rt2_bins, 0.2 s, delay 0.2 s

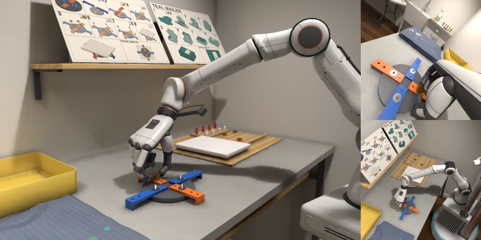R 477 491 25, 0 -1 -100, -24 97 -1, 15, tips 25 40 155, 25 91 157, 9 63 99, -14 59 88, -31 58 79. Base. Camera -263 913 358, 81 -56 -18, -57 -82 0

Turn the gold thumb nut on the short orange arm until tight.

0 128 128 128 128 128 128 246 126 131 127 129 125 127 128 128 128 128 128 128 128 128 128 128 128 128
